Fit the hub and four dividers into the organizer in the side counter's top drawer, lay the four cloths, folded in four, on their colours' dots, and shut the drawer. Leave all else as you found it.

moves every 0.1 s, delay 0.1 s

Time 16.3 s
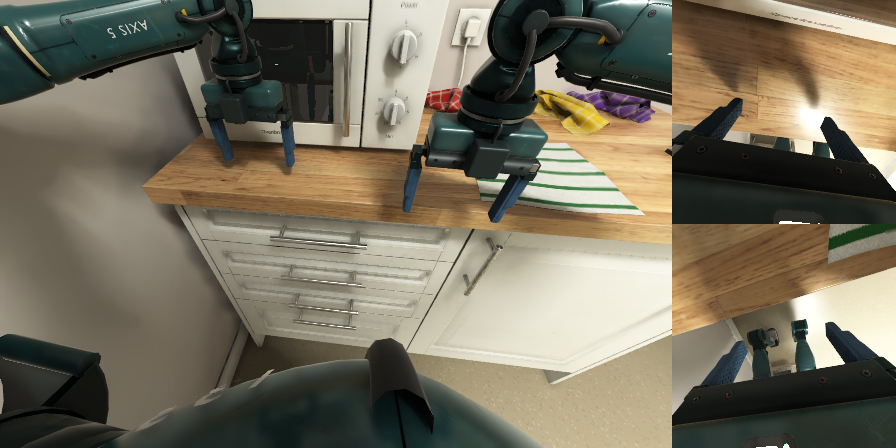C545 R542562318500600500598500481110e607517281 L466561353501600500598499481110e406518309 E510545

hold
E491497
E467490
E434481
E401472
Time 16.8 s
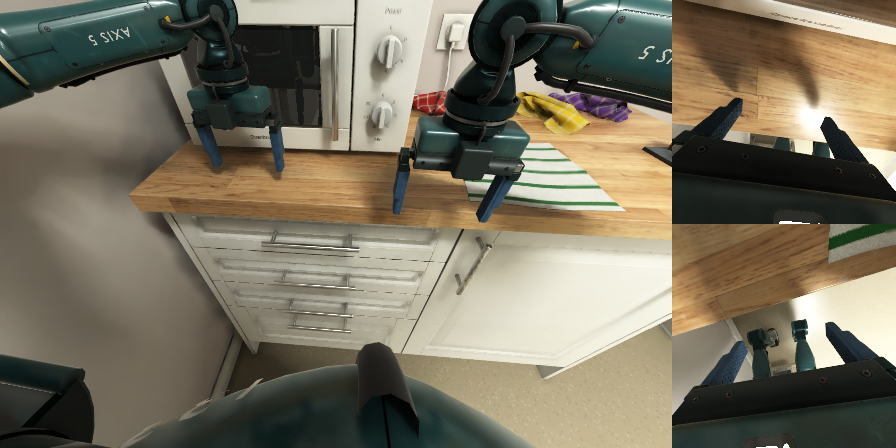C543 R536562320500600500599500488110e603517288 L458561350501600500599499488110e401518302 E506543

E378465
E368462
E375464
E396470
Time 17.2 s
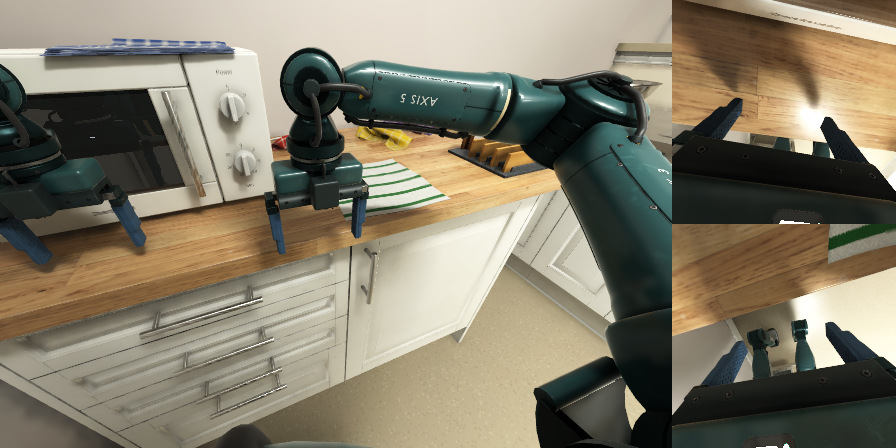C534 R482566324500600500590500544110e555521332 L399565307501600500590499544110e378522235 E474534

E431480
hold
hold
hold
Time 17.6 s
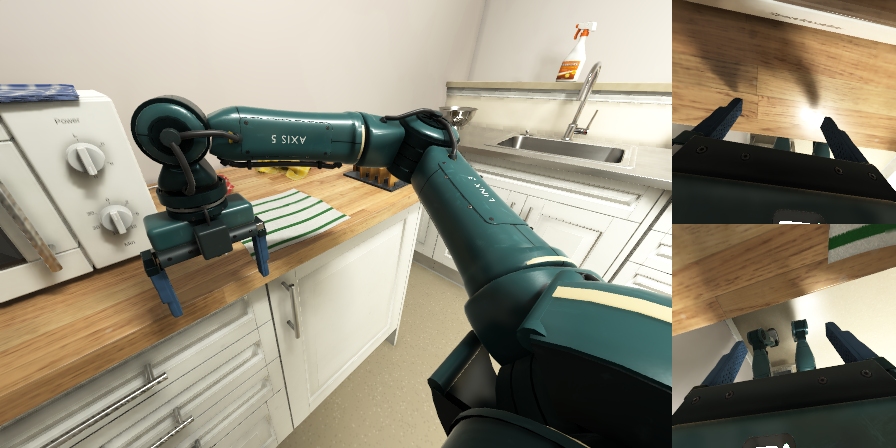C530 R460567316500600500578500563110e530522342 L384566281501600500577499563110e380523206 E460530

hold
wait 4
B499499500
B498499500
B497498500
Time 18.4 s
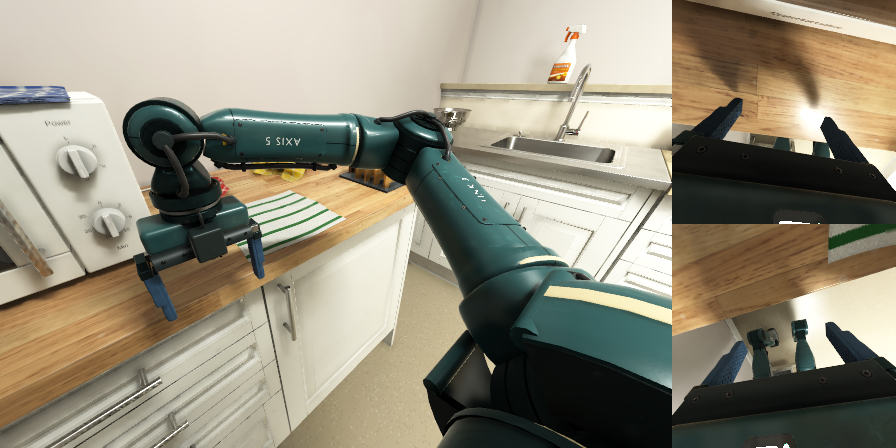C530 R459567316500600500577500564110e529522342 L384566280501600500577499564110e380523205 E460530

B496498501
B495497501
B495496501
B494496501
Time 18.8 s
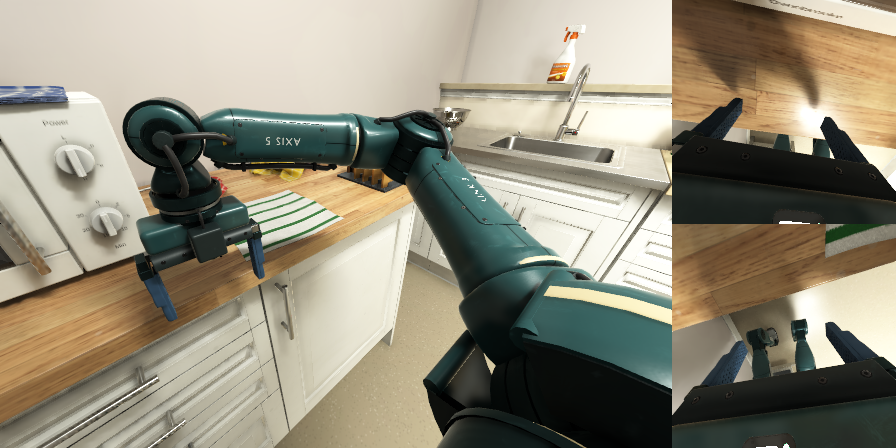C530 R459567316500600500577500564110e529523342 L384566280501600500577499564110e380523205 E460530

B493496501
B492495501
B492495501
B492494501
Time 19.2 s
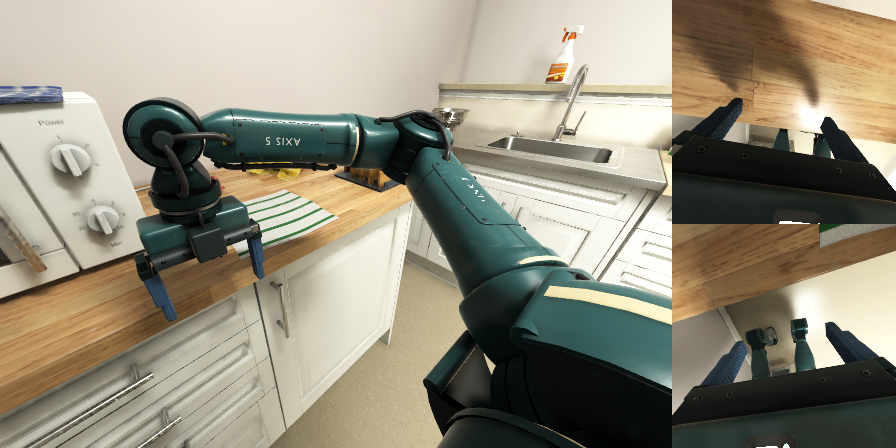C530 R459567316500600500577500564110e529522342 L384566280501600500577499564110e380523205 E460530

B492494501
B491494501
B491494501
B491494501
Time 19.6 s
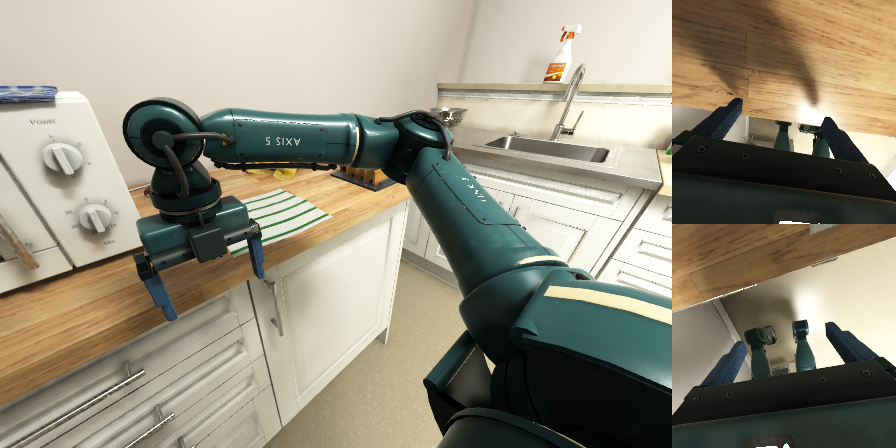C530 R459567316500600500577500564110e529523342 L384566280501600500577499564110e380523205 E460530

B491494501
B491494501
B491495502
B491495502
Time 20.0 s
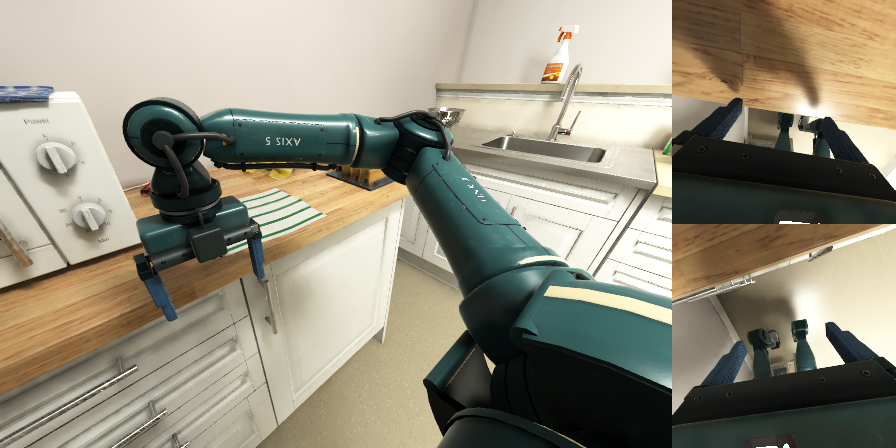C530 R459567316500600500577500564110e528523342 L384566280501600500577499564110e379523205 E460530

B492495501
B493495501
B493495501
B494496501
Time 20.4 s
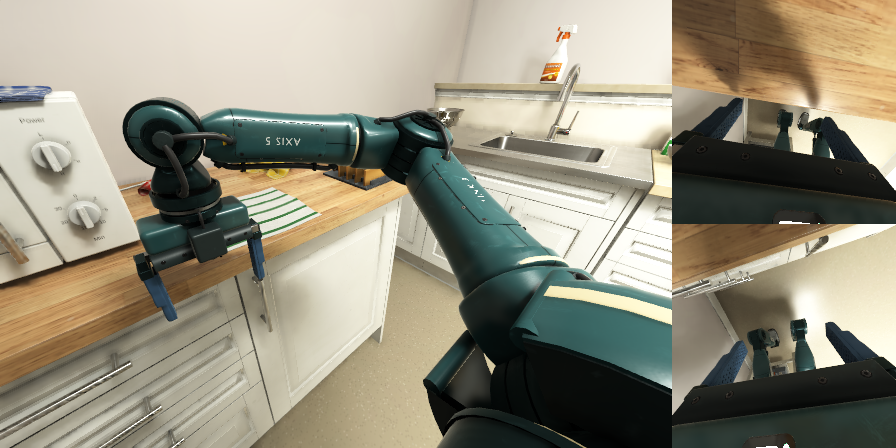C530 R459567316500600500577500564110e528522342 L384566280501600500577499564110e379523205 E460530

B494496500
B495497500
B496497501
B497498501
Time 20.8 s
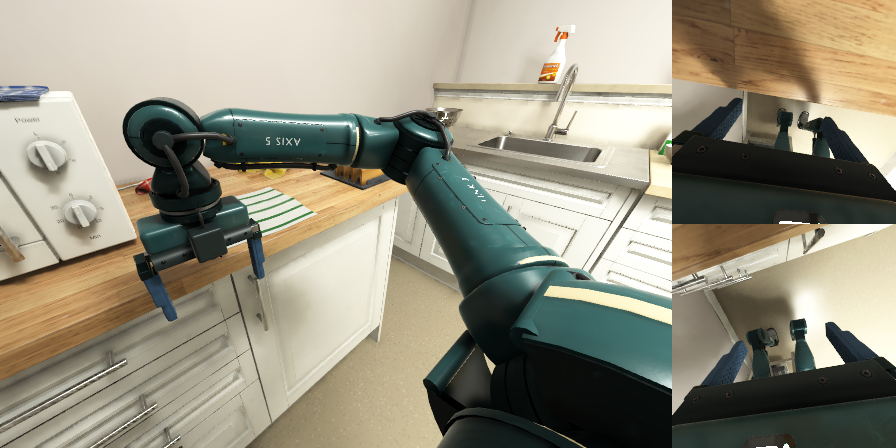C530 R459567316500600500577500564110e529523342 L384566280501600500577499564110e380523205 E460530

hold
B499500500
hold
hold
hold
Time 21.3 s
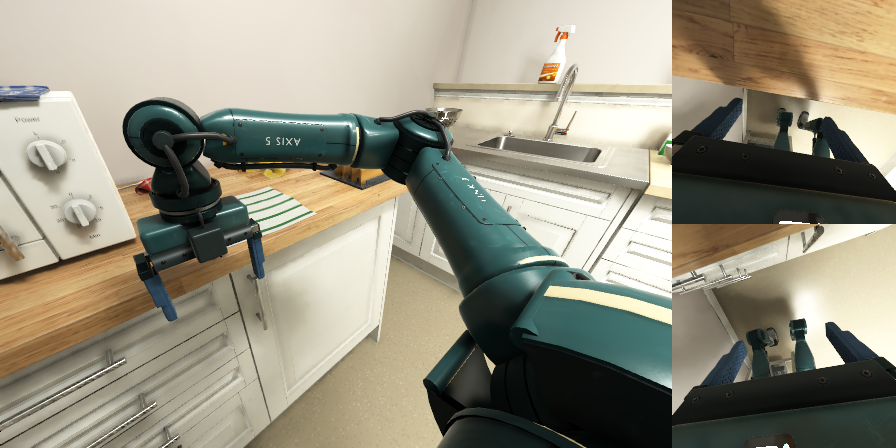C530 R459567316500600500577500564110e529522342 L384566280501600500577499564110e380523205 E460530

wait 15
E506500
E526500
E558500
E590500
E613500
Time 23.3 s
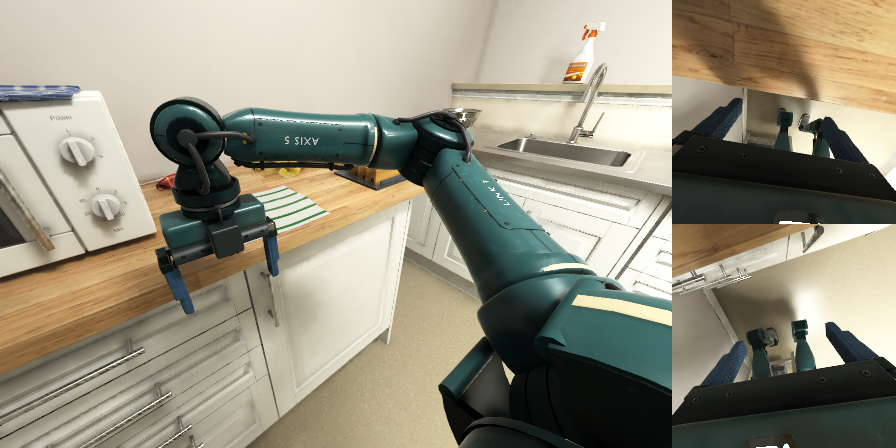C530 R471567321500600500585500553110e544522337 L392566295501600500585499553110e378523221 E468530

E618500
E603500
E572500
hold
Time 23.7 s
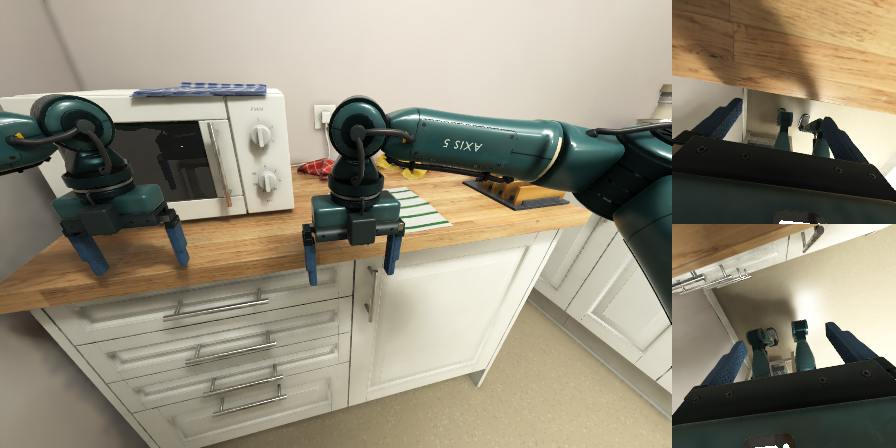C530 R517567324500600500600500508110e589522305 L434566337501600500600499509110e388523278 E495530

hold
hold
hold
hold
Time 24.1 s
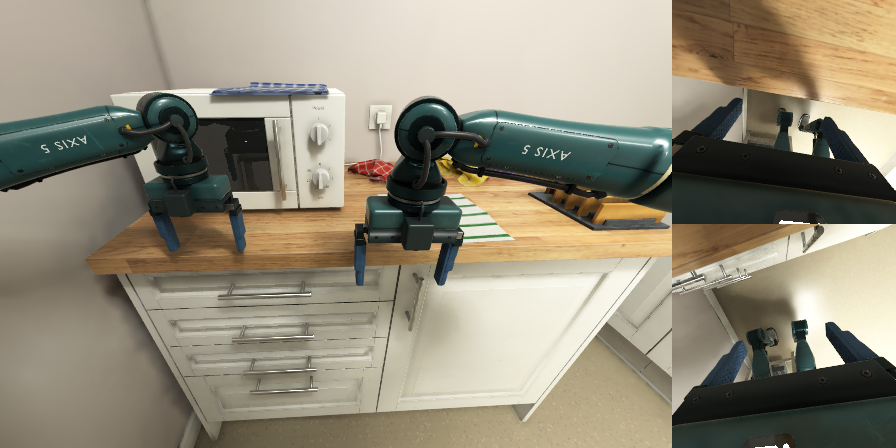C530 R526567322500600500600500499110e596522297 L444566343501600500600499500110e393523288 E500530

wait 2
E493501
E472502
E442504
E409506
E380507
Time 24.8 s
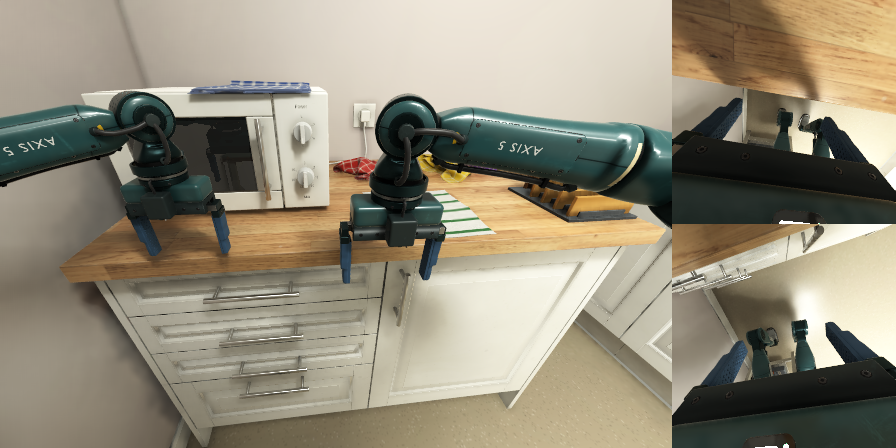C531 R512567325500600500599500513110e585522310 L429566334501600500599499513110e386523273 E492531

E358509
E345509
E343510
E350509
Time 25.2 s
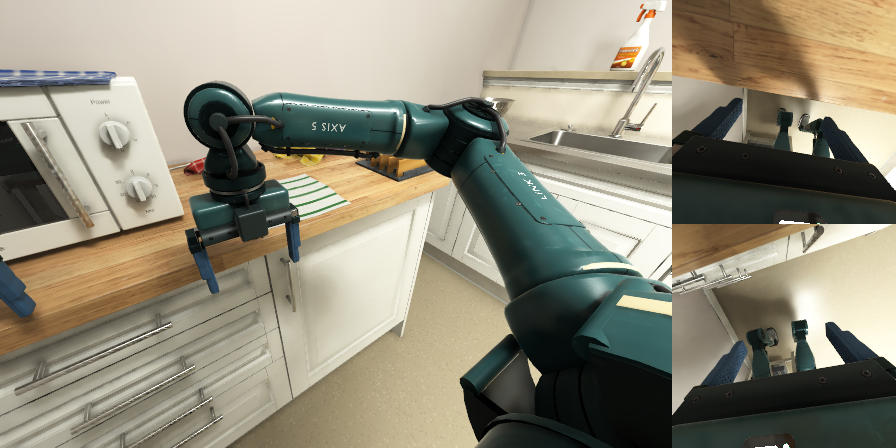C533 R456566315500600500575500567110e525521343 L382565276501600500574499567110e381522201 E458533

E366508
E392507
E424505
hold
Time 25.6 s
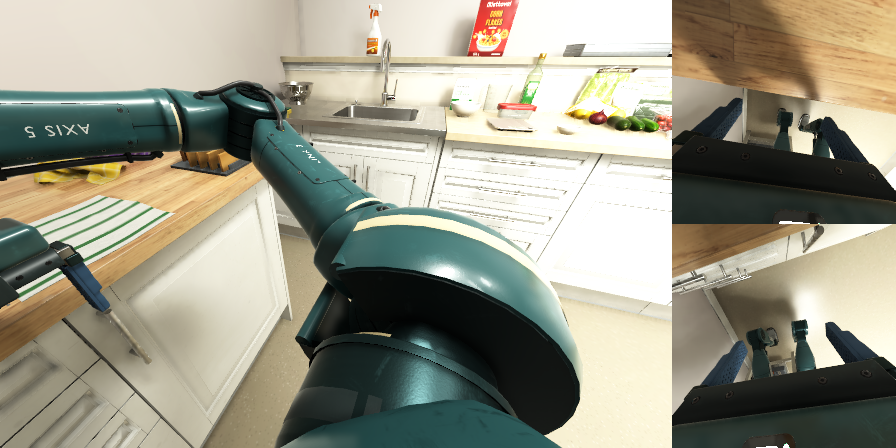C535 R417565278500600500528500596110e460521338 L375564206500600501528499596110e413522142 E426535

hold
hold
hold
hold
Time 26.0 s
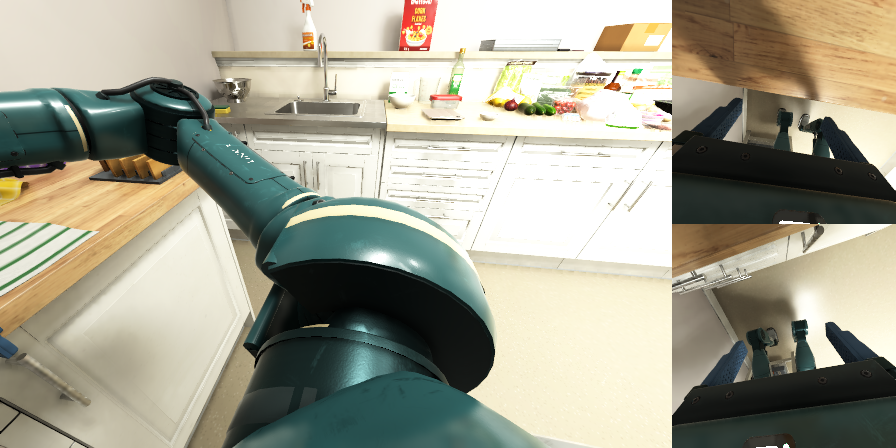C535 R412565270500600500518500598110e449521334 L378564193500600501518499598110e422521133 E420535

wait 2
E502500
E513500
E532500
E555500
E580500
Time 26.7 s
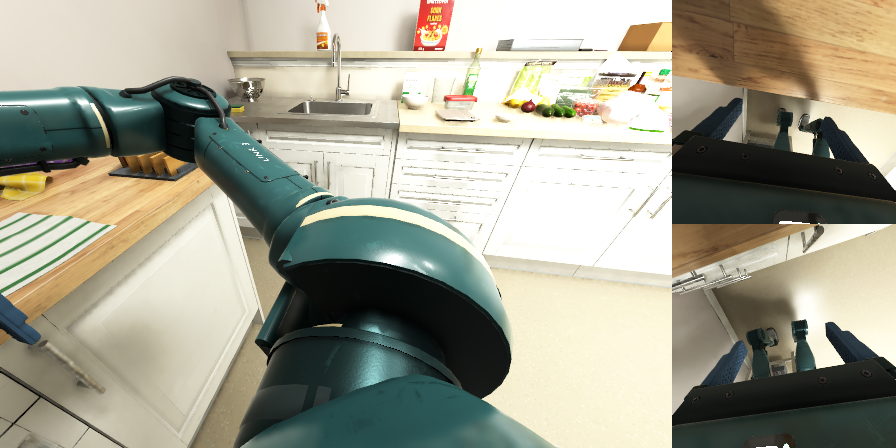C535 R417565278500600500528500596110e461521339 L375564206500600501528499596110e413521142 E426535

E603500
E625500
E643500
E659500
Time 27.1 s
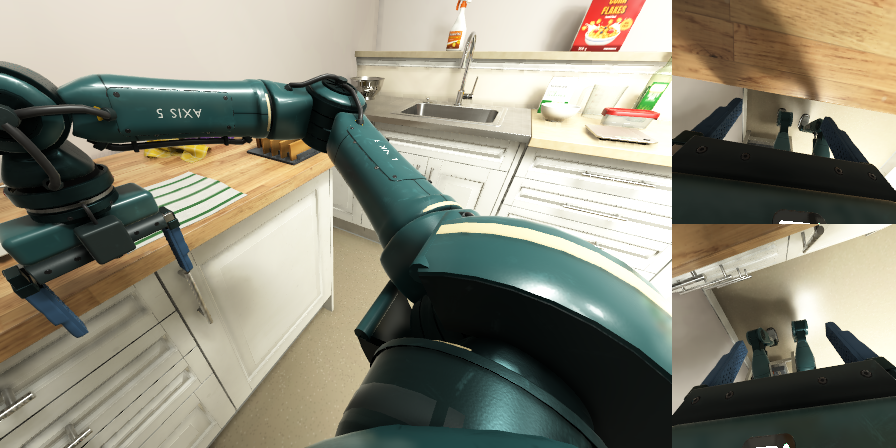C535 R444565308500600500564500577110e508521345 L376564258501600501564499577110e386521184 E450535

E671500
E680500
E685500
E686500
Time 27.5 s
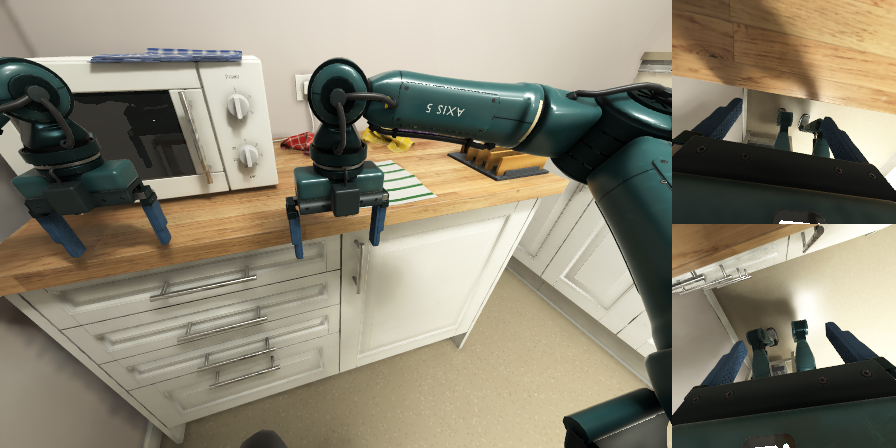C535 R512565325500600500599500514110e584521311 L428564334501600500599499514110e386521272 E492535

E683500
E675500
E664500
E651500
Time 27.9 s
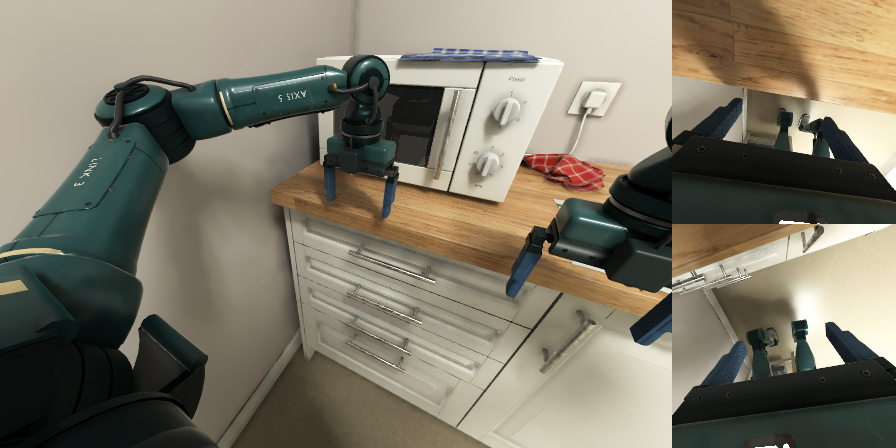C535 R577565290500600500580500440110e618521228 L524564354501600499580499441110e450521340 E536535

E634500
E615500
E592500
E568500
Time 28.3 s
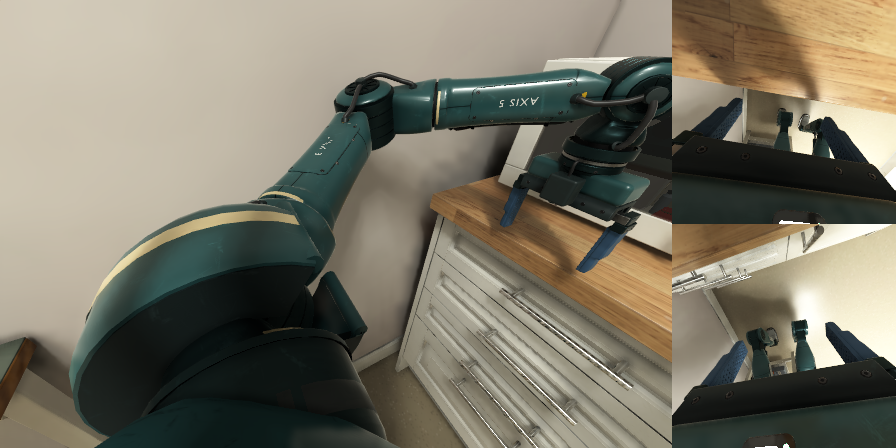C535 R598565239500600500535500406110e600521165 L588564322500600499535499406110e519521350 E569535

E542500
hold
hold
hold
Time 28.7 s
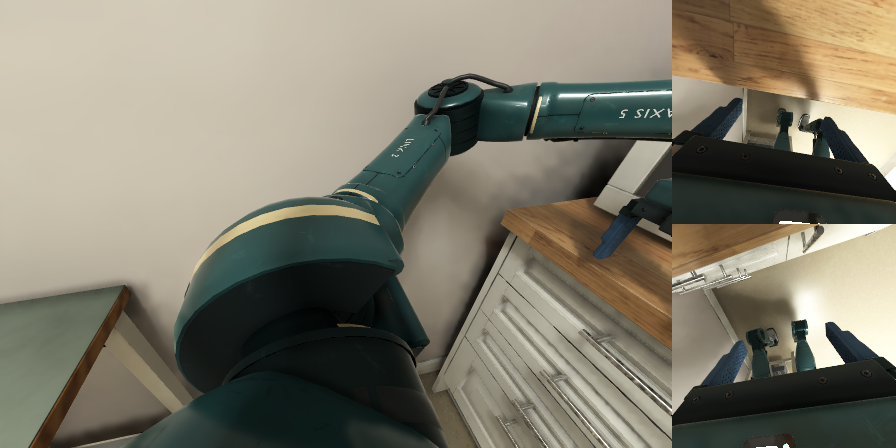C535 R598565221500600500517500401110e586521147 L604564304500600499517499402110e541521345 E580535

hold
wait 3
B501498500
B503493501
B505487502
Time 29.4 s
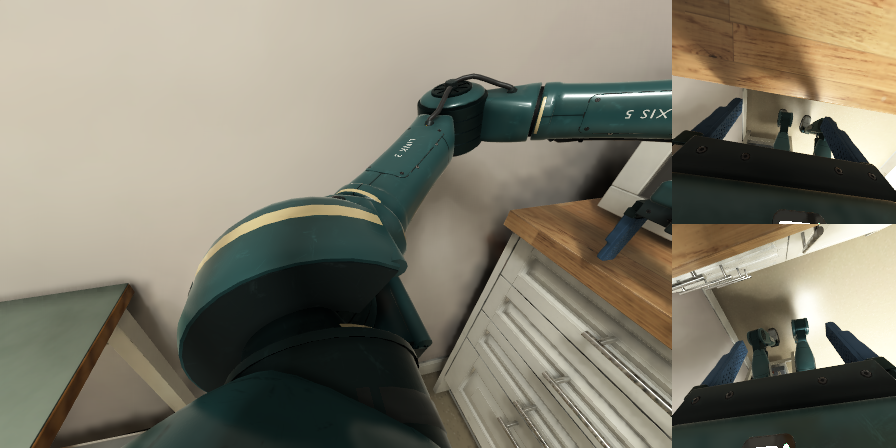C535 R598565220500600500517500401110e586521147 L605564304500600499517499401110e542521344 E580535

B507481502
B510476502
B512471503
B513467504
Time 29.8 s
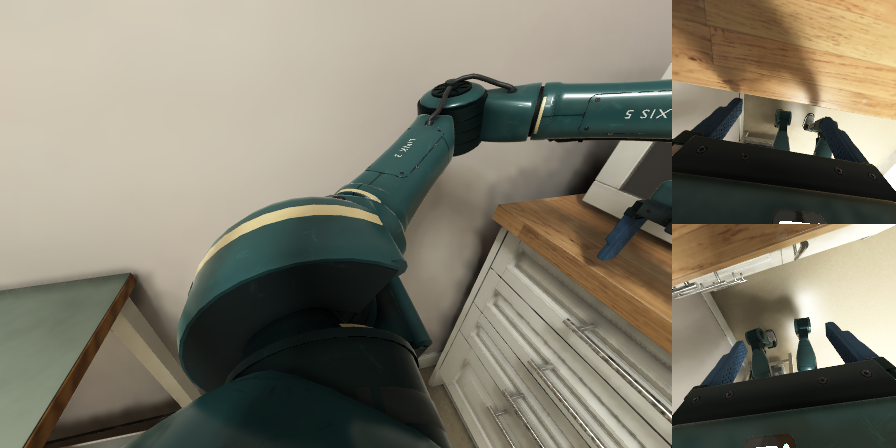C535 R598565220500600500517500401110e585521148 L605564304500600499517499401110e541521346 E580535

B514465504
B514464504
B515464504
B514465504
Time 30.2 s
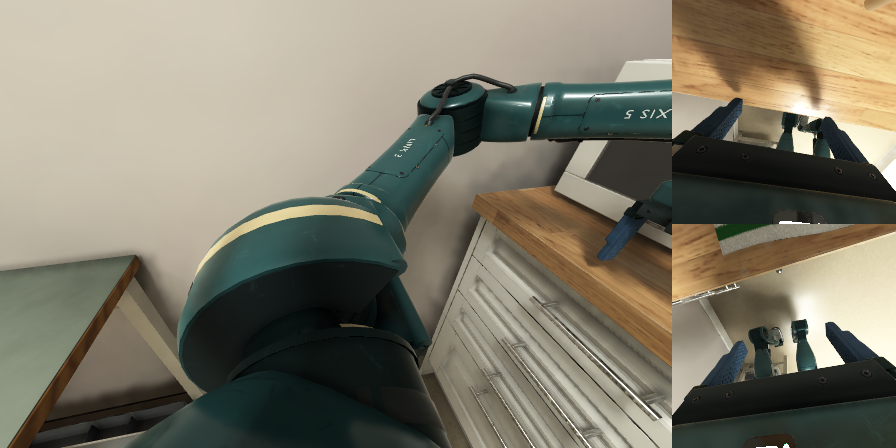C535 R598565220500600500517500401110e586521147 L604564304500600499517499401110e542521345 E580535

B513467504
B511471503
B510475503
B508480502
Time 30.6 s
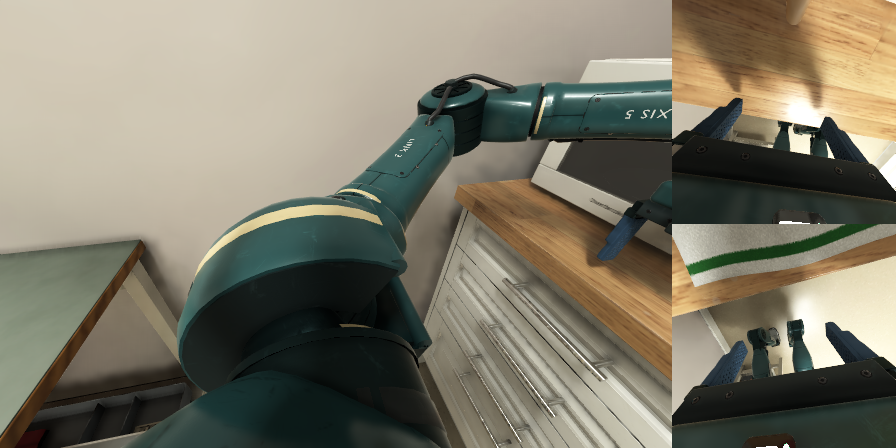C535 R598565220500600500517500401110e585521147 L604564304500600499517499401110e542521345 E580535

B506485502
B503492501
B501497501
B499496505
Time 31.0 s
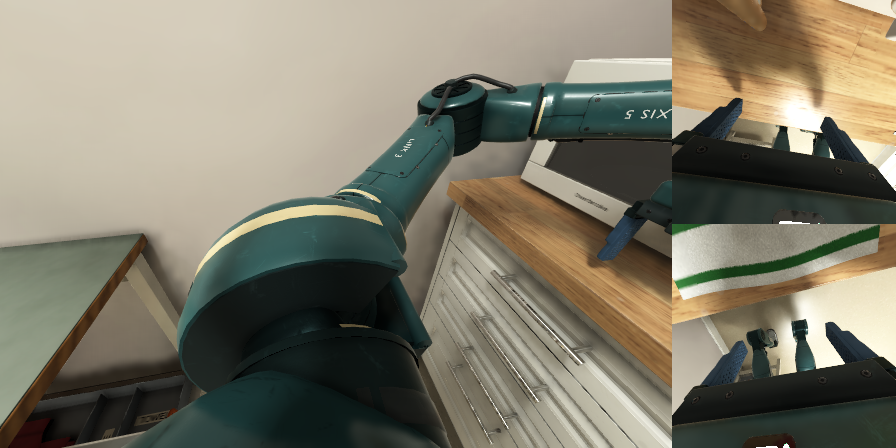C535 R598565220500600500517500401110e585521147 L604564304500600499517499401110e542521345 E580535

B496491513
B494486521
B492481527
B490476533
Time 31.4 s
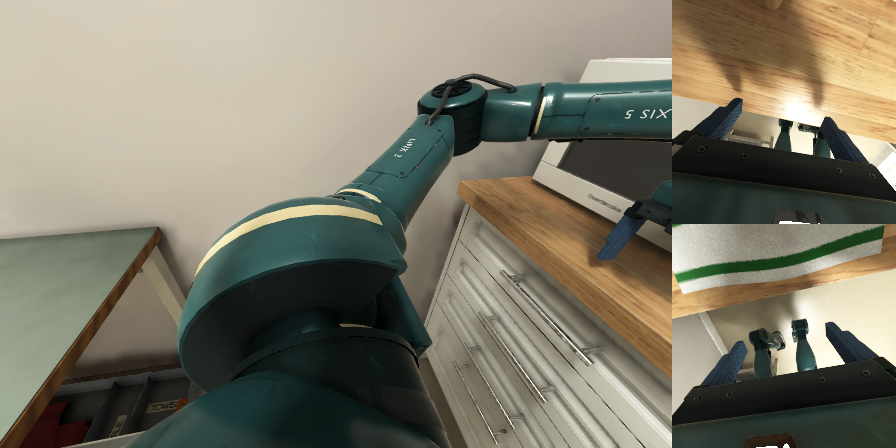C535 R598565220500600500517500401110e586521147 L605564304500600499517499401110e542521344 E580535

B489471539
B488468545
B487466548
B486464551
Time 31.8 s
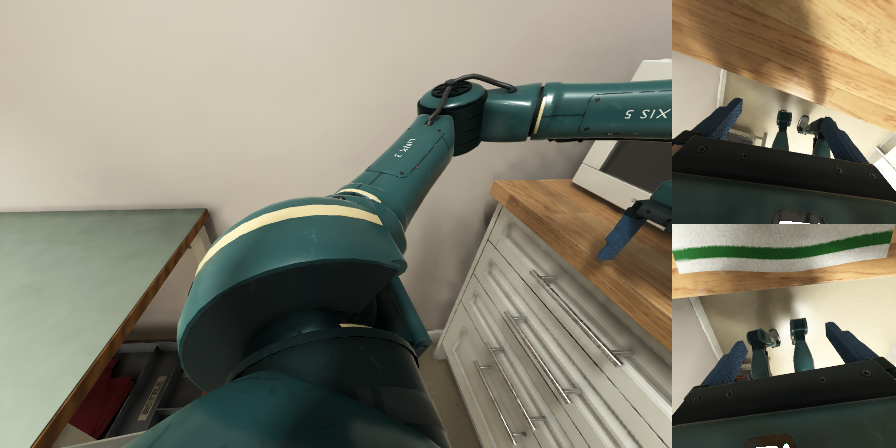C535 R598565220500600500517500401110e585521147 L604564304500600499517499401110e544521346 E580535

B486463553
B485461555
B485461554
B486462552
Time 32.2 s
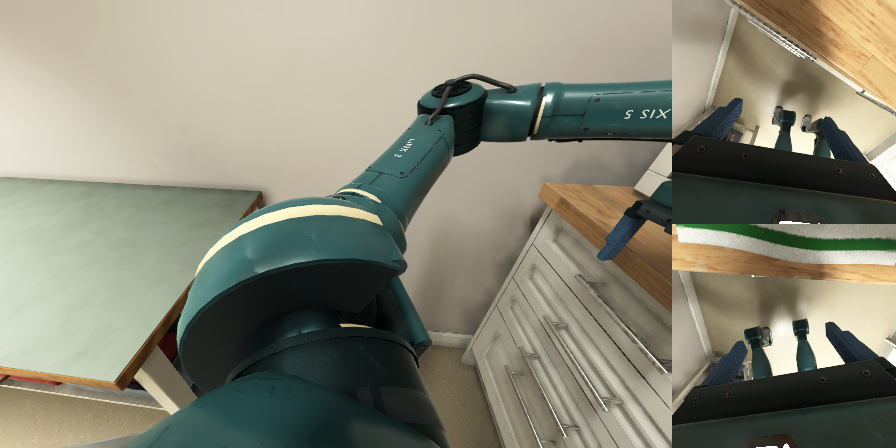C535 R598565220500600500517500401110e586521147 L604564304500600499517499401110e542521344 E580535

B487465549
B487467547
B488471542
B490475536
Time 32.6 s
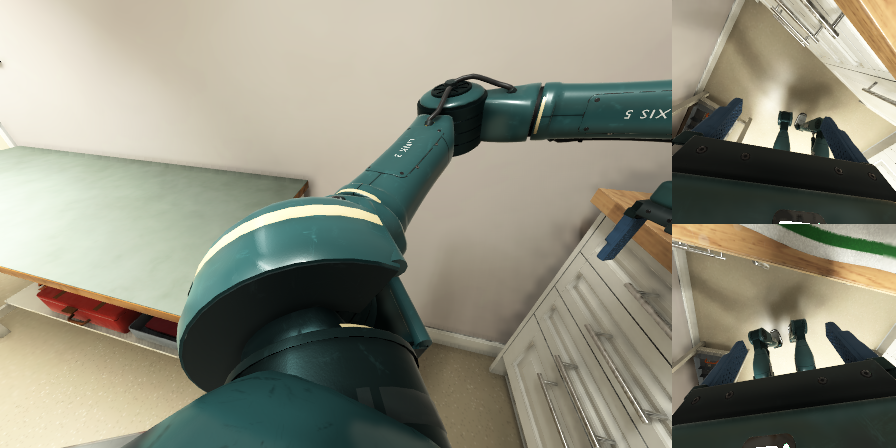C535 R598565220500600500517500401110e585521147 L605564304500600499517499401110e544521345 E580535

B492479530
B493483524
B495489516
B497494509
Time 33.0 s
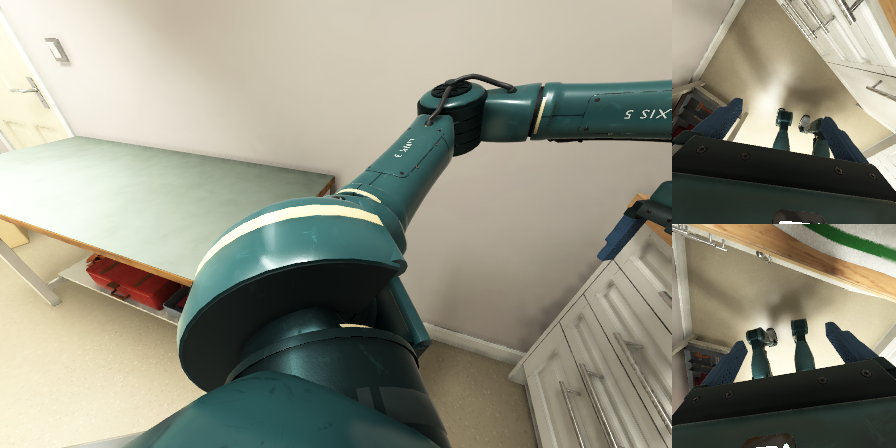C535 R598565220500600500517500401110e585521147 L605564304500600499517499401110e543522345 E580535

hold
hold
hold
E494500
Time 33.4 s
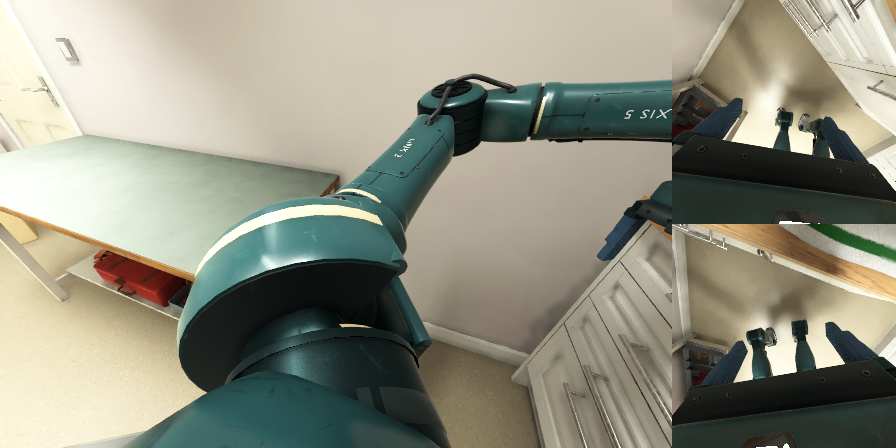C535 R598565220500600500517500401110e586521147 L604564304500600499517499401110e542521344 E580535

E475501
E445502
E412503
E382504
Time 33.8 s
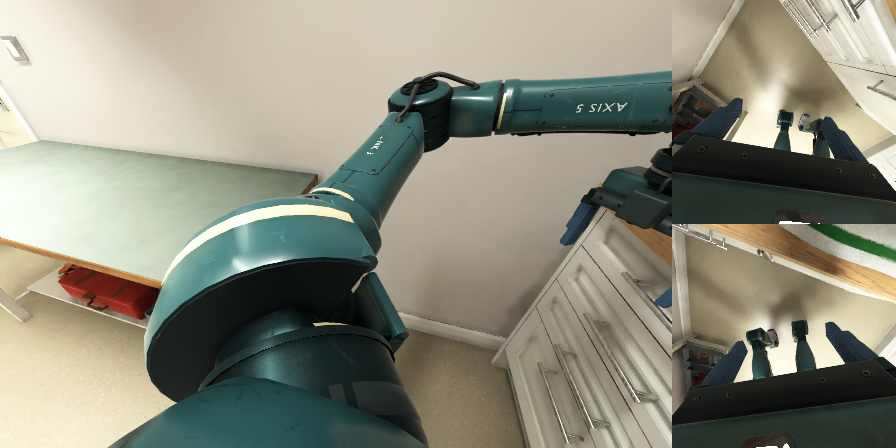C535 R598565238500600500534500406110e599520164 L589564321500600499535499406110e520521350 E569535

E360505
E346506
E343506
E349506
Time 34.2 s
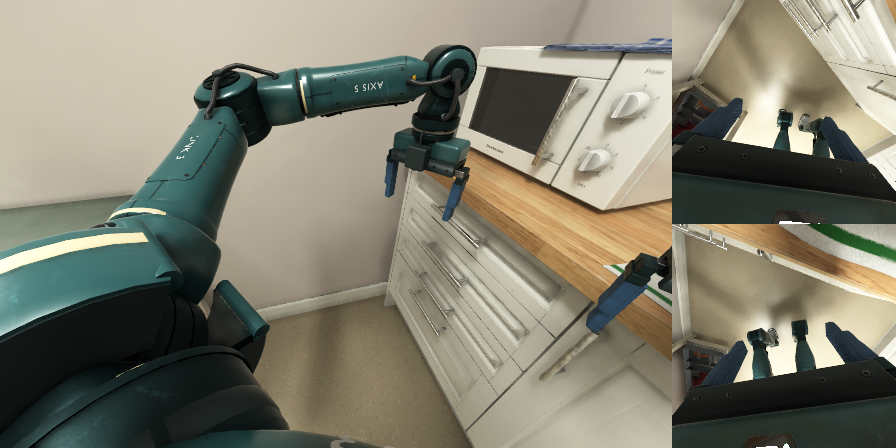C537 R579565286500600500577500437110e618520223 L529564353501600499578499437110e455521343 E539537

E364505
E388504
E420503
hold
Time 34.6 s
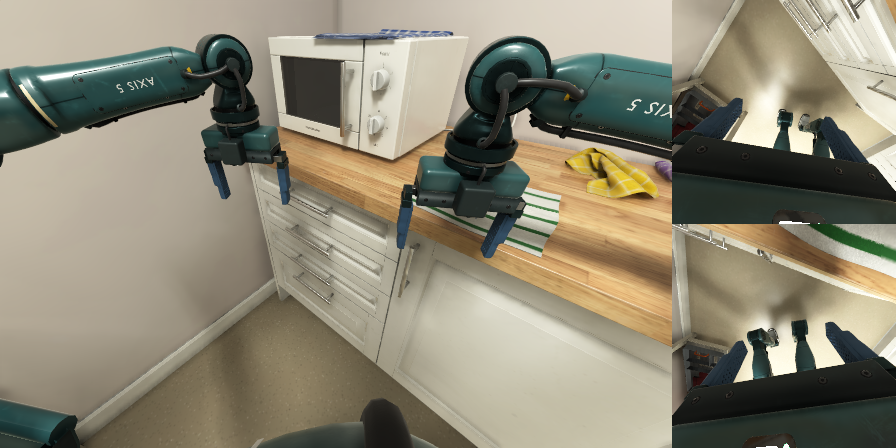C538 R533564321500600500600500492110e600520291 L453563348501600500600499492110e398520297 E504538

hold
hold
hold
hold
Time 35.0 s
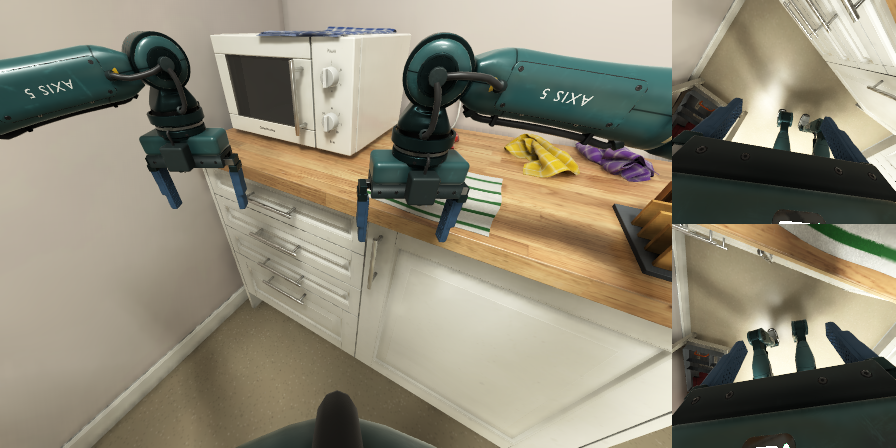C538 R526564323500600500600500499110e596519298 L445563344501600500600499499110e394520289 E500538

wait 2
L501503503502497498500
L502506506504495495494
L503509509505492492500
L504510511507490490491
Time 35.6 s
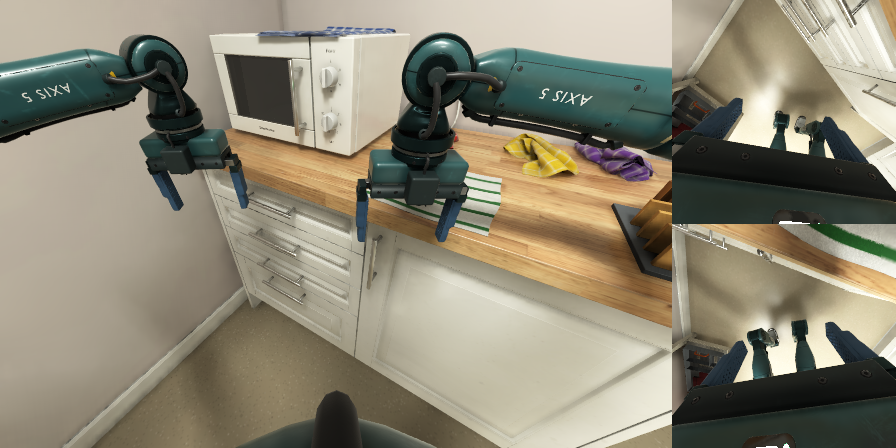C538 R526564323500600500600500499110e596519298 L445564345504600503600496503109e393521289 E500538

L504511512508489489500
L504511512507489489496
L504511512507489489500
L504511512508489489496
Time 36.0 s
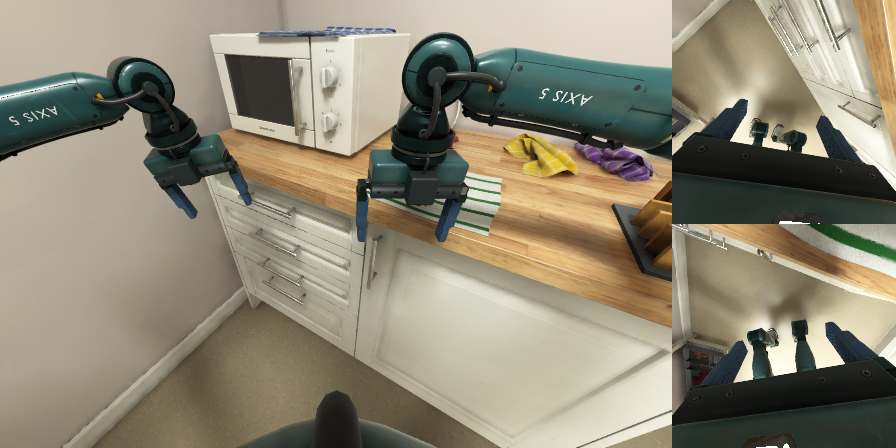C538 R526564323500600500600500499110e596519298 L447569350518597514596480517097e388526286 E500538

L503511512508489489500
L503510513508489490496
L504510513508489490500
L504510512508489489496
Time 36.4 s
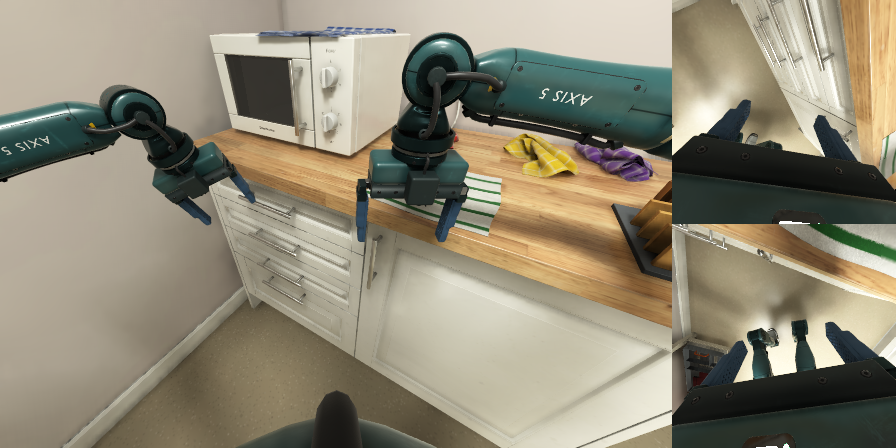C538 R526564323500600500600500499110e596519298 L449574356530590530587461531089e383532282 E500538

L503510512507489489500
L502510513507489489496
L502510513508489489500
L502510512508489490496
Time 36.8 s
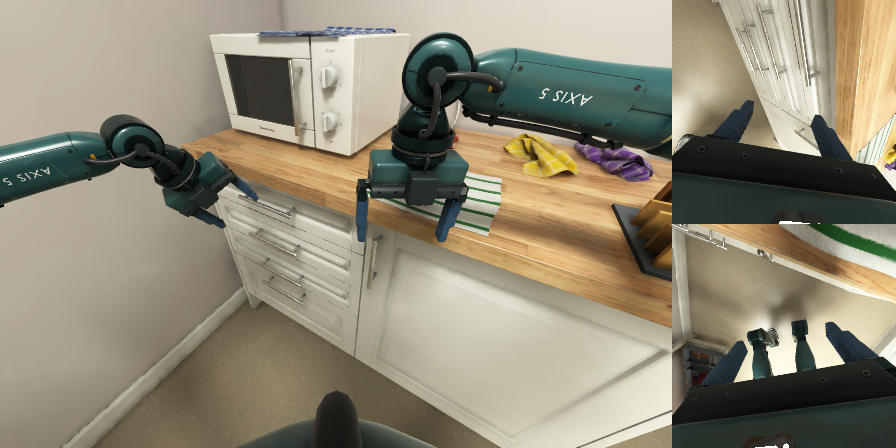C538 R526564323500600500600500499110e596519298 L450578362538581545573444539081e380537279 E500538

L502510513508489490500
L502510513508489489497e497507496
L502510512508489489500
L502508512508489489496
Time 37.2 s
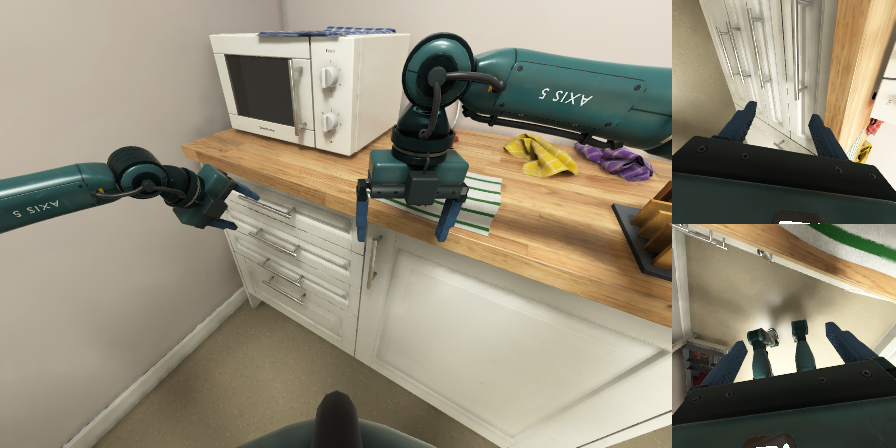C538 R526564323500600500600500499110e596519298 L451582367540570558559431542074e379539277 E500538

L502509512508489489500
L501509513507489489496
L501509512507489489500
L501509512508489490496
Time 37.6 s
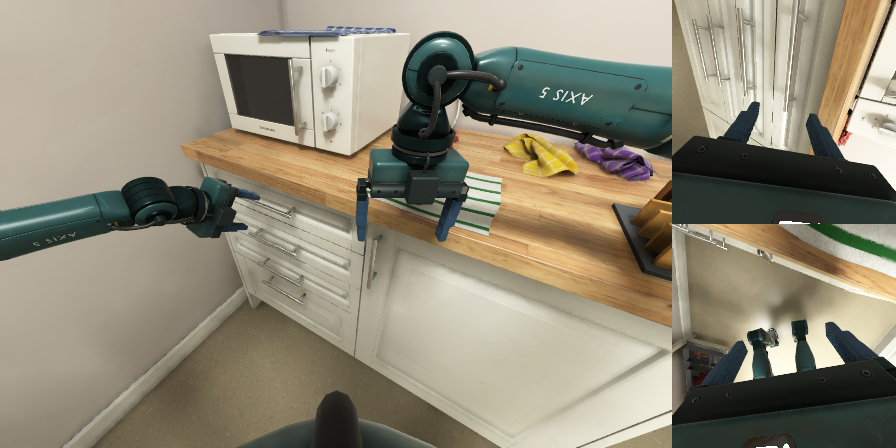C538 R526564323500600500600500499110e596519298 L451586373540555573537417542066e379547277 E500538

L501509512508489490500
L501508512508489490500
L500506510506491491500
L499504507504494494500
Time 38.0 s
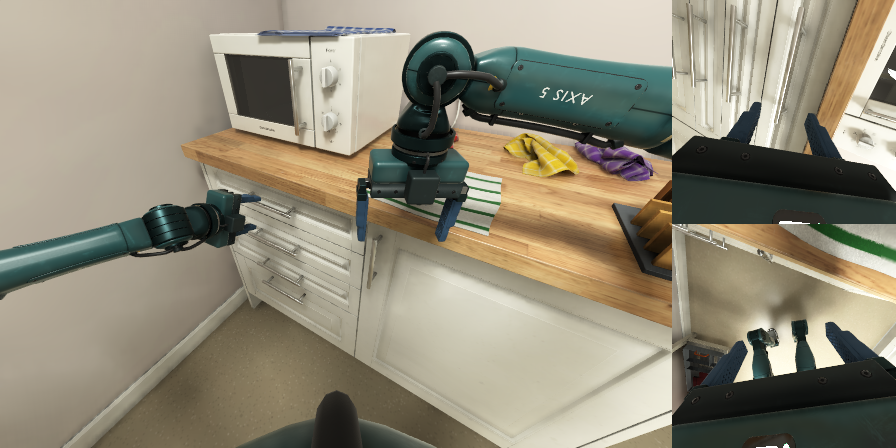C538 R526564323500600500600500499110e596519298 L452590377535543583521410538062e381556277 E500538

L499502503503497497500
hold
hold
hold
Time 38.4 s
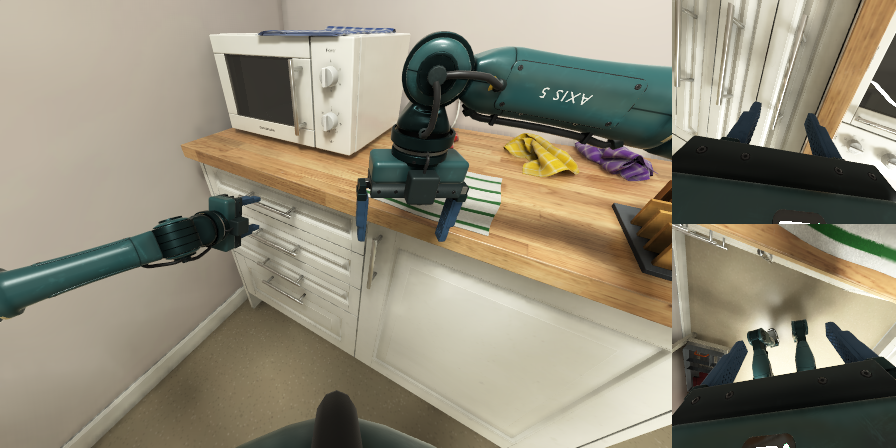C538 R526564323500600500600500499110e596519298 L452591379533537587513407535062e382561277 E500538

L502502505500500500493
L504504510500500500485e508508507
L506506515
L507508518500500500489
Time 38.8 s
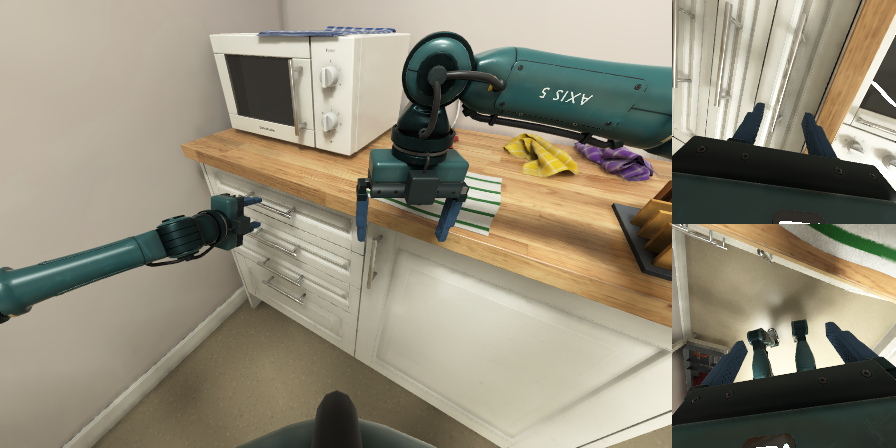C538 R526564323500600500600500499110e596519298 L453592381533537587513407535046e384563279 E500538

L508508520
L508509520500500500497
L508509520
L508508519
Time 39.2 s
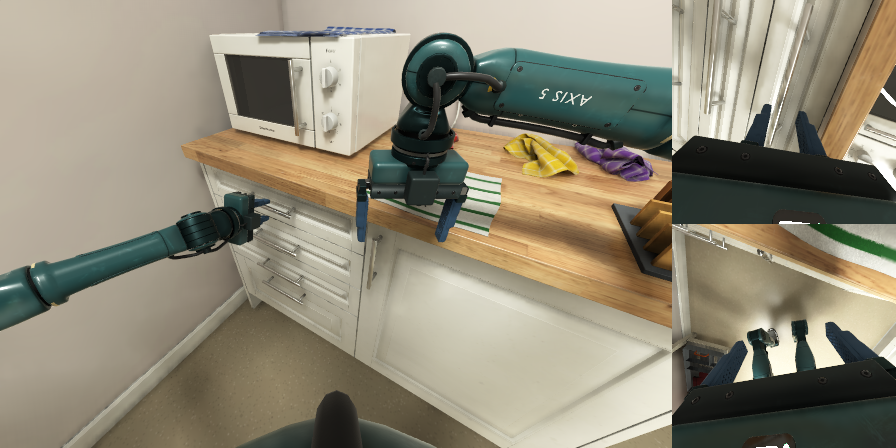C538 R526564323500600500600500499110e596519298 L456596390533537587513407535035e391566286 E500538

L506506516
L504504511
L501502506
hold
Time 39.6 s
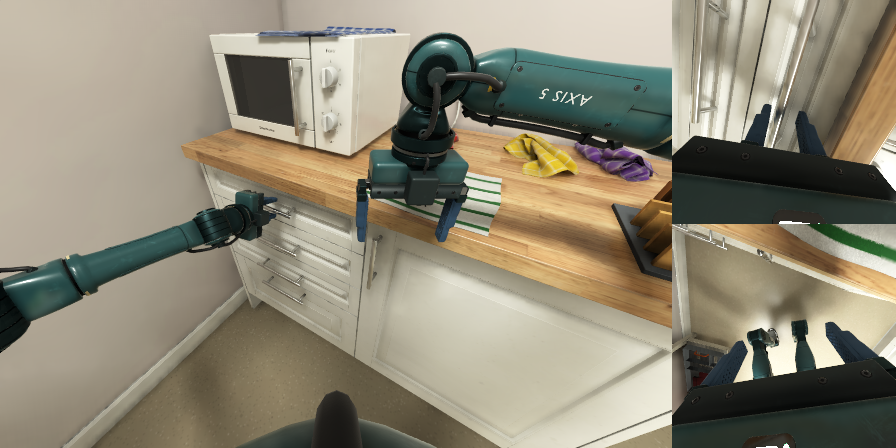C538 R526564323500600500600500499110e596519298 L458598396533537587513407535035e395567289 E500538

L500500500
hold
L500500500500500500465
L500500500
hold
